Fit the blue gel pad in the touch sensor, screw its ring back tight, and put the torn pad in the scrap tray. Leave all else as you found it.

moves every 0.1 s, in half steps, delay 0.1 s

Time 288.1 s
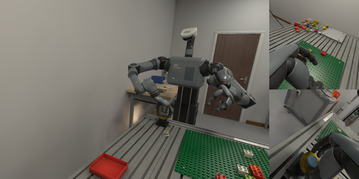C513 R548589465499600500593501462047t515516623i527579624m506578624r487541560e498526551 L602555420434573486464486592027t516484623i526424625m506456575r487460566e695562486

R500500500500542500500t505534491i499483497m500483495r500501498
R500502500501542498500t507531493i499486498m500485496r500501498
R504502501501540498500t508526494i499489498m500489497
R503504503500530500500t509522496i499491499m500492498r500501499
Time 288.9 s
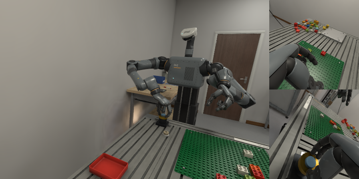C513 R547587464500600500573500431035t516523622i526575624m506573624r487542557e495520556 L601555420434573486464486592027t516484623i526424625m506456575r487460566e695562486

R503514503t501501500i500500501m500501500r500499503
R503516503t501494501i501505500m500507501r500499505
Rt501486501i501511500m500513501r500499505
R498514501t502484501i501511500m500513501r500500506
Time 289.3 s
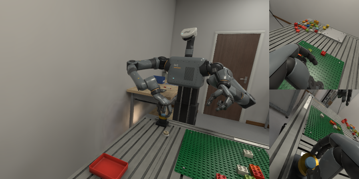C513 R548587464499600500573500431044t515520622i527581625m506580625r487541562e495520555 L602555420434573486464486592027t516484623i526424625m506456575r487460566e695562486

R495514503500472500500t502482501r500499505e507534496
R493514504500430500500t502481501
R490516505501402498500t501480500
R494510500499392498500t500489499
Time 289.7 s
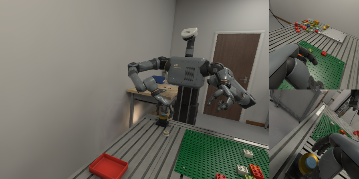C513 R548589464498600501592502460066t517505624i527587625m506588625r487540566e497525552 L602555420434573486464486592027t516484623i526424625m506456575r487460566e695562486

R501502498499390498500t499502500
R504500499498390499500t499506500
R504498499498390499500
R502498501499388502500t500503500
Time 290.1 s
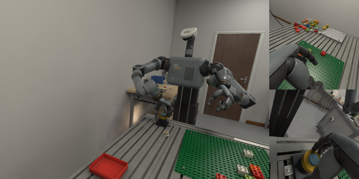C513 R547589464500600499587500550067t517504623i527588625m506588625r487540567e513527531 L602555420434573486464486592027t516484623i526424625m506456575r487460566e695562486

R499500502499388502500
R498502501499390502500
R500502500499390502500t500506500i500495500m500494500
R502500501501390502500t500512500i499489500m500489500
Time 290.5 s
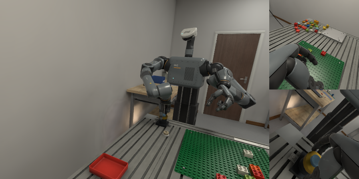C513 R547590464500600499520501598064t517506623i527587625m506587625r487540567e527521519 L601555420434574486464486592027t516484623i526424625m506456575r487460566e695562486

R501498502502416501500t500505500i500498500m500498499
R499498502502458501500t501514499i500496500m500495498r500500498
Rt502525496i499490499m500489497r500500497
Rt503534492i499484498m500484496
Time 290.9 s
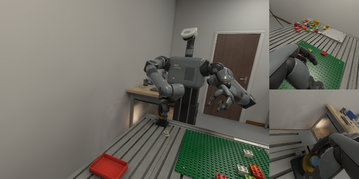C513 R548589464500600500482500598050t517515623i527580625m506583624r487540565e530518517 L602555420434573486464486592027t516484623i526424625m506456575r487460566e695562486

R498500501500524500500i499486498r500500497e498500499
R499500502500570500500t503536489i498481496m500478495r500500497
R499498502500600500500t505533491i499482497r500500497
R502498501500610500500t509530492i499484497m500480496r500500497
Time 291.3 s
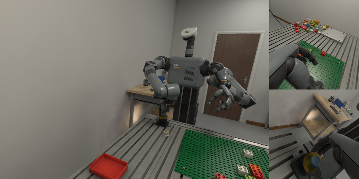C513 R547589464499600500515500599048t510517623i527579625m506583624r487540562e529519518 L602555420434573486464486592027t516484623i526424625m506456575r487460566e695562486

R505498497501612498500t513526495i499487498m500484497r500500497 L500500500
R513496491501612498500t509519497i499492499m500485498e432516557
R517496486498612499500t502510499i500497500m500487498r500501498e427516568 L510502495
R516496482498614499500t499504499i500498500m500489498e427518582 L511504491
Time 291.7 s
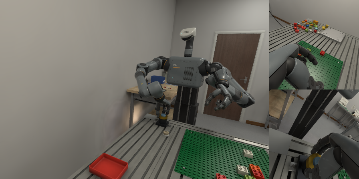C513 R546590467498600501588501547045t520520623i526578625m506585625r487540558e512525532 L601555421434573486465486592027t516484623i526424625m506456575r487460566e695562486

R510496482499614498500t497504499i500497500m500491499r500501499
R502498488499614498500t499511498i499493499m500494499r500501499
R497498497499614498500t500507500i500496500m500499500 L496500501
R499498504499612498500t503502500i500499500m500504500r500499500 L495498503
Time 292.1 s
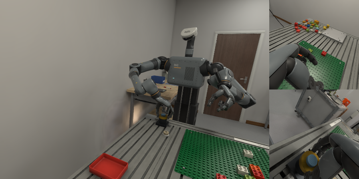C513 R547589463499600501593501464048t515515623i527582625m506578624r487542557e498525549 L602555420434573486464485592027t516484623i526424625m506456575r487460566e695562487

R504498507501586498500t505500500i500500501m500505500r500499501e471456546 L497498503
R506498506498540499500t504500500i500501500m500505500
R506500502498496499500t502500500i500501500m500504501
R502502499500462500500t501498500i500502499m500504500 L501504496
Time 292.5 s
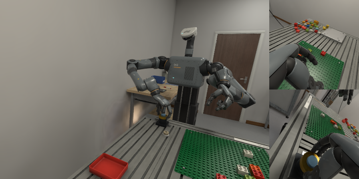C513 R548589465500600500575500434054t519513624i527583625m506584625r487541558e495520555 L602555420434573486464486592027t516484623i526424625m506456575r487460566e695562486

R501502498500444500500t498500500i500495500m500493500r500499509
R500502500498438499500i499490500m500488500
R500500500498452499500t498515499i500494500m500494499r500500506
R500500500500476500500t501530494i499488498m500493497r500501499
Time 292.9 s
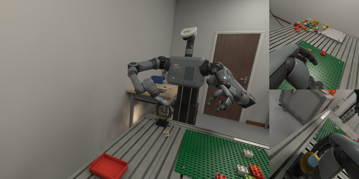C513 R548589464500600500595500469050t518513624i527580625m506578625r487540566e499525549 L601555420434573486464486592027t516484623i526424625m506456575r487460566e695562486

Rt503541488i499483497m500488496r500500497
Rt502538489r500500497
Rt502539488i498478496m500483496r500500497
R502500499502510501500r500500497 L502500499
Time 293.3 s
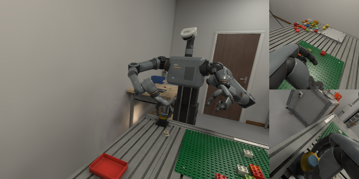C513 R547589465500600500596500472047t519517624i527581625m506579624r487540563e499525549 L601555420434574486464486592027t516484623i526424625m506456575r487460566e695562486

R502500499502526501500t502538488r500500497
R502500499500538500500t503536489i498480496m500485496r500500497
R501500498500542500500t505534491i499482497m500486497
R499502496500544500500t508531492i499485498m500487497r500501498
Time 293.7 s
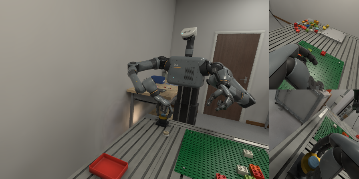C513 R548589465500600500588500453047t512516623i527579625m506579624r487540559e497523552 L601555420434573486464486592027t516484623i526424625m506456575r487460566e695562486

R498502493500544500500t510528494i499486498m500488497
R499502496501534498500t511526494i499487498m500488497r500501499
R504504501501518498500t510525495i499488498m500493498r500501499
R505504504500506500500t510523495i499489498m500496499r500501499
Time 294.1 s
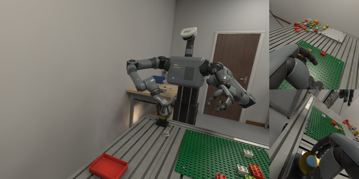C513 R547589464500600500574500432044t513517623i526579625m506576623r487541557e495519555 L601555420434574486464486592027t516484623i526424625m506456575r487460566e695562486

Rt510522496r500501499
Rm500495499
Rt504511499i499494500m500497500
R506508502t499500500i500500501m500499500
R504508501t499499500i500501500m500501500
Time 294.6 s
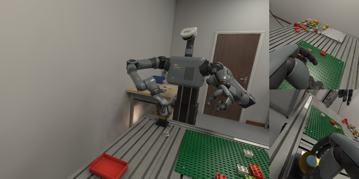C513 R547589464500600500573500432045t514516623i526579625m506576624r486543556e495519555 L601555420434574486464486592027t516484623i526424625m506456575r487460566e695562486

R501506502t500499500i500502500m500502500
R499504502t504506500i500498500m500499501r500498510
Rt505510500i500495500m500497500r500498509
Rr500499506
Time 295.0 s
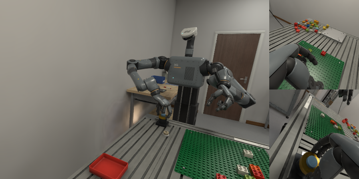C513 R547589464500600500573500431048t514514623i527580625m506577624r487541561e495519555 L602555420434573486464486592027t516484623i526424625m506456575r487460566e695562486

Rr500501500
Rt503509499r500500498
hold
Rt501504500i500498500m500498500r500499500
Rt500500501i500501500m500500501r500500501
Rt500499500m500501500
Rt500499500i500502500m500502500
Rt501498500i500502500m500503500
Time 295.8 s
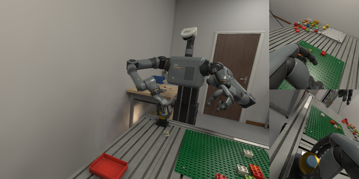C513 R547589464500600500573500431049t514514624i527581625m506578625r487541564e495519555 L602555420434573486464486592027t516484623i526424625m506456575r487460566e695562486

Rt501498500i500503500m500503500
R500502500t502492500i501508500m500510500r500500501
Rt502491500i501507500m500508500r500500502
Rt502495500i500503500
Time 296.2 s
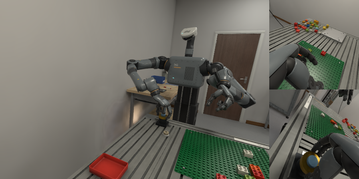C513 R547589464500600500573500431062t515508624i527587625m506585625r487541564e495519556 L601555420434573486464486592027t516484623i526424625m506456575r487460566e695562486

Rr500500502
hold
R502500501i500499500
R504498501500486500500
R502498501500462500500
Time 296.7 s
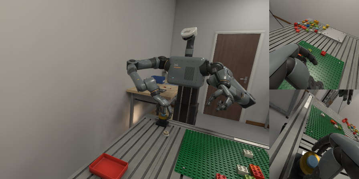C513 R548589464500600500574500432067t516505624i527588625m506588625r487541567e495519556 L601555420434573486464486592027t516484623i526424625m506456575r487460566e695562486

R500500500500444500500t500505500i500496500m500494500
R500502500498438499500t500510500i499490500m500489500
R500500500498452499500t500511500i499489500m500488500
R500500500500478500500t500510500i499490500m500495500
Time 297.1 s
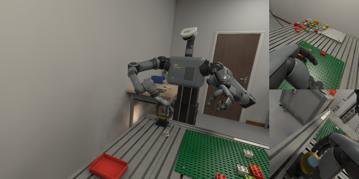C513 R548589465500600500594500467053t517511624i527582625m506580625r487541567e498524551 L601555420434573486464486592027t516484623i526424625m506456575r487460566e695562486

Rt500504499i500498499m500498499
Rt501519497i499491498m500491497r500500498
Rt502534492i499484497m500484495r500500497
R500500500500510500500t503537490i499481497m500482495
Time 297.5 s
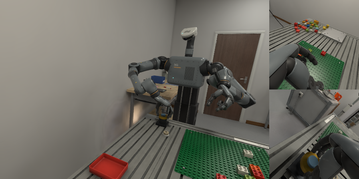C513 R548589465500600500596500472048t517514623i527580624m506578624r487541565e499525549 L601555420434573486464486592027t516484623i526424625m506456575r487460566e695562486

R500500500500526500500t503539489i498478496m500479494r500500497
R500500500500538500500r500500497
R499500498500542500500r500500497
R497500495500544500500t509537490i499482497m500481495r500500497
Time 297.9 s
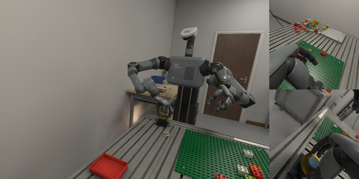C513 R548589465500600500588500453046t511515623i526577624m506578624r487541562e497524552 L602555420434573486464486592027t516484623i526424625m506456575r487460566e695562486

R496502493500544500500t511533492i499485497m500482495
R495502494500534500500t513529494i499487498m500484496r500501497
R501504502501518498500t511524495i499489498m500489497
R503504505t510520497i499491499m500493498r500501498
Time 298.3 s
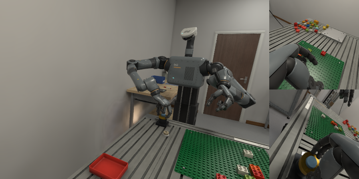C513 R547589464500600499573499432044t513515623i526577624m506574624r487542558e495519556 L601555420434574486464486592027t516484623i526424625m506456575r487460566e695562486

R503506505502502501500t509517498i499492499m500494499r500501498
hold
Rt504508499i500496499m500497499r500501500
Rt499500500i500499500m500499500r500499501
Rt499499500i500501500m500501500
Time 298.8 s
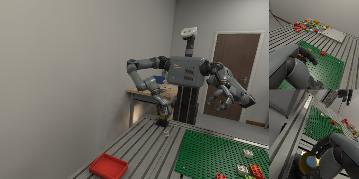C513 R547589464500600500573500431046t514515623i526578624m506575624r486543557e495519555 L601555420434573486464486592027t516484623i526424625m506456575r487460566e695562486

Rt500499500i500501500m500501500
Rt501499500i500502500m500502500
Rt501498500i500503500m500502500
Rt502493500i501509500m500509500r500499504
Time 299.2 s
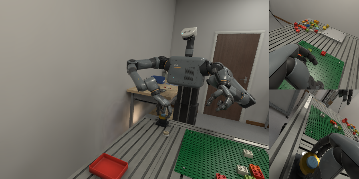C513 R548589464500600500573500431051t513512623i527580624m506578624r487542557e495519555 L602555420434573486464486592027t516484623i526424625m506456575r487460566e695562486

Rt503490500i501512500m500513500r500499505
Rt503493500i501507500r500499506
R500498500t502498500i500501500m500504500r500500505
R500498500500492500500t501502500i500497500m500499500r500500504
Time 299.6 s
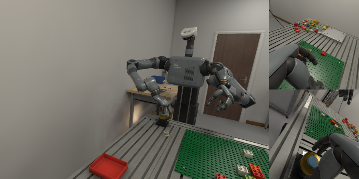C513 R548589465500600500572500431070t516503623i528590625m506590624r487540564e495519556 L602555420434573486464486592027t516484623i526424625m506456575r487460566e695562486

R500500500500480500500
R500504500500472500500
R500504500500470500500r500500501
R500502500498470499500
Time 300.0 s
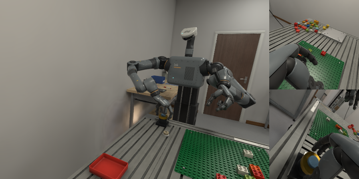C513 R548590465500600500583500444067t517505623i527588625m506589624r487540566e496521554 L601555420434573486464486592027t516484623i526424625m506456575r487460566e695562486

R500502500498470499500
R498504499500470500500
R500502500500470500500
R500502500500476500500
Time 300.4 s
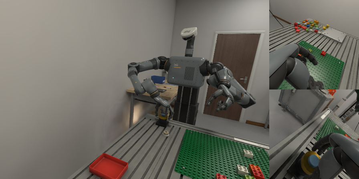C513 R548590465500600500593500464067t517505623i527588625m506589624r487540567e498525551 L601555420434573486464486592027t516484623i526424625m506456575r487460566e695562486

hold
hold
hold
Rt500507500i499494500m500494500
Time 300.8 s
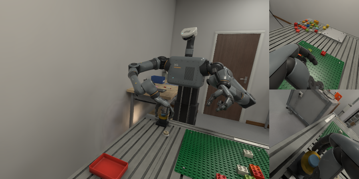C513 R548591465500600500596500472067t517505623i527588625m506589624r487540567e499526549 L601555420434573486464486592027t516484623i526424625m506456575r487460566e695562486

Rt500512500i499488500m500489500
Rt500513500i499488500m500488500
Rt500503500i500499500m500499500
Rt501516498i500493499m500496498r500500498
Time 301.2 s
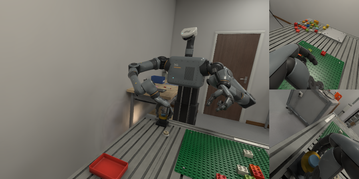C513 R548591465500600500596500471051t517513623i527581625m506580625r487540567e499526549 L602555420434573486464486592027t516484623i526424625m506456575r487460566e695562486

Rt502531494i499486498m500489497r500500497
Rt503537490i499481497m500484496
Rr500500497
Rt504538489i498477496m500481495r500500497
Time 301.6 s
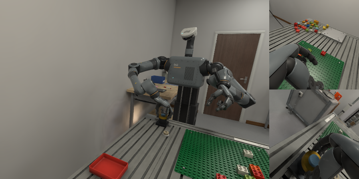C513 R547591465500600500596500471048t517516623i527581625m506580624r487540564e499526549 L601555420434573486464486592027t516484623i526424625m506456575r487460566e695562486

Rr500500497
Rt504538488r500500497
hold
Rt503537489i498479496m500483495r500501497
R500500500500508500500t503535490m500483496
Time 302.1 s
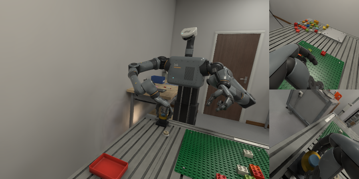C513 R548591465500600500596500471048t517516624i527581625m506579624r487540560e499526549 L601555420434573486464486592027t516484623i526424625m506456575r487460566e695562486

R501500498500526500500t503534491i498480497m500484496r500501498
R501500498500538500500t504533491r500501499
R499500498500542500500t506532492i499482497m500485496r500501499
R499500496500542500500t510531493i499484498m500485497r500501499
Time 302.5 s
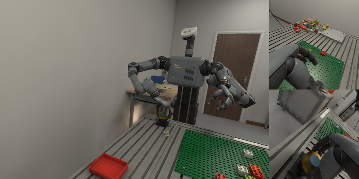C513 R548591465500600500590500456048t511515623i527579625m506579624r487542557e497524552 L601555420434573486464486592027t516484623i526424625m506456575r487460566e695562486

R497500495500544500500t511530494m500486497
R501500498500534500500t512529494i499485498m500487497
R503500503500516500500t512527494m500491497
Rt513526495m500492498
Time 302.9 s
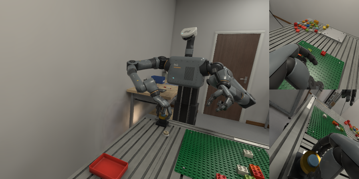C513 R547591464500600500574500433046t511515623i527580625m506576624r486543556e495520555 L601555420434574486464485592027t516484623i526424625m506456575r487460566e695562486

Rm500493498
Rt513527494m500492498
Rt506514498i499492499m500496499
Rt499500500i500499500m500500501
Rt499499500i500501500m500501500
Rt500499500i500501500m500502500
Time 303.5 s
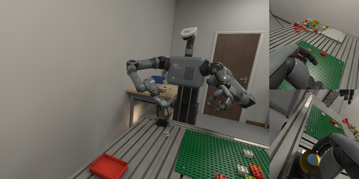C513 R547591464500600499573500432048t511515623i527581625m506577624r486543556e495520555 L601555420434574486464485592027t516484623i526424625m506456575r487460566e695562486

Rt501499500i500502500m500502499
Rt501498500i500503500m500502500
Rt504491500i501508500m500508500r500499504
Rt506486500i501512500m500516500r500499505
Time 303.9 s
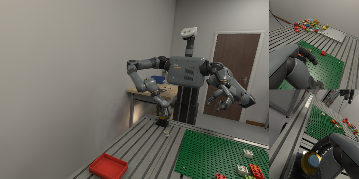C513 R548591465500600500573500432054t510512623i527583625m506580624r486543556e495520555 L601555420434573486464486592027t516484623i526424625m506456575r487460566e695562486

Rt505490500i501508499m500511500r500499505
Rt503496500i500502499m500505500r500499505
Ri500499500r500499505
Rt500501500r500499504
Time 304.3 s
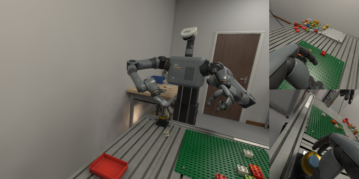C513 R548591465500600500573500432076t516500623i528593624m506593624r487541563e495520555 L602555420434573486464486592027t516484623i526424625m506456575r487460566e695562486

L491506501
L478518504501500498500
L460532507501500496500
L441542509501500496500
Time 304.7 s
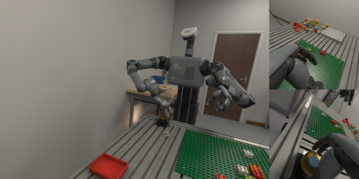C513 R548591465500600500573500432075t516501623i528592625m506593624r487540566e495520555 L599557420434574486464486592027t516484623i526424625m506456575r487460566e694562485

R496494499 L426552515501500496500
R495482496 L421560526500500494500
R494466498 L423564539500500494500e446524484
R496452505498502501500 L428564549502498494500e449524491
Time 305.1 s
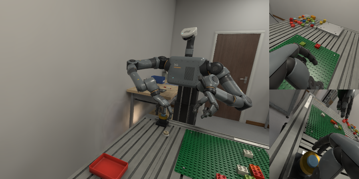C513 R547589464500600500573500431075t516501623i528592625m506593624r487540566e495519555 L584568424437577486463487592027t516484623i526424625m506456575r487460566e684566481

R487448515490502505500 L436562553502498494500
R466456529476500511500 L444560554502500494500
R445470542463500518500 L452558546
R431476548456500522500 L458554533501500498500
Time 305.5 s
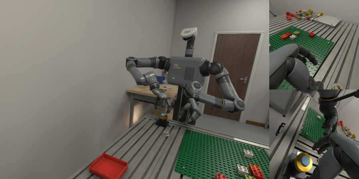C513 R543579467495599490572497431075t516501623i528592625m506593624r487540566e491513563 L570583435441580486462487592027t516484623i526424625m506456575r487460566e673571480

R426478551451500525500e492474621 L469548520501500498500e478510504
R425480548451500525500 L481538509e487504500
R435484541458500521500 L491524503
R449488530468500517500
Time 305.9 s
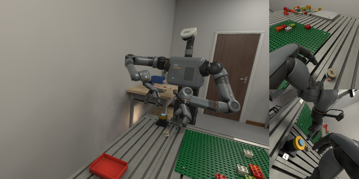C513 R526573477478587456574486434075t516501623i528592625m506592624r487540566e489508589 L563593440442581486462488592027t516484623i526424625m506456575r487460566e668574482

R459490523473500513500
R463492518476500511500
R466496517478500510500
R473496513485502508500
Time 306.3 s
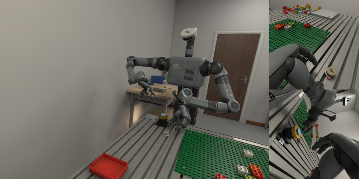C513 R516570482469572438577481439075t516501623i528592625m506592624r487540566e493514606 L562594440442580487462488592027t516484623i526424625m506456575r487460566e667574482

R485498508493502504500
hold
hold
hold
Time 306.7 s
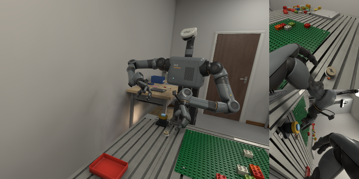C513 R513569484466567434577479440075t516501623i528592625m506592624r487540566e496520613 L562594440442580487462488592027t516484623i526424625m506456575r487460566e667574482

hold
L485508493
L471518487
L464522483501500498500
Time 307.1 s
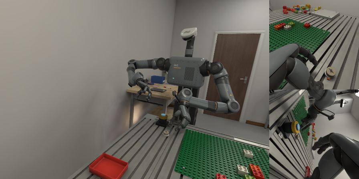C513 R513569484466567434577479440075t516501623i528592625m506592624r487540566e496520613 L561595440442580487462488592027t516484623i526424625m506456575r487460566e666574482

L464524483
L465522485
L471518487
L485510493
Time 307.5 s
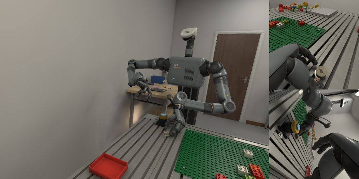C513 R513569484466567434577479440075t516501623i528592625m506592624r487540566e496520613 L552601435443581487462488592027t516484623i526424625m506456575r487460566e657575481

L496502499
hold
Lt500495500i499505500
Lt500489500i499511500
Lt500489500i499512500
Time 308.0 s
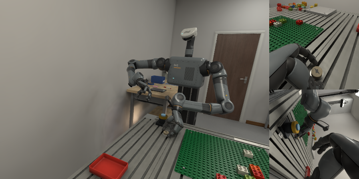C513 R513569484466567434577479440075t516501623i528592625m506592624r487540566e496520613 L551601435443581487462488592023t517481623i526427625m506456575r487460566e656575481

Lt500490500i499512500
Lt500499500i500501499
Lt501496499i499506498m500500499r500500499
Lt502490497i499511496m500500497r500500497
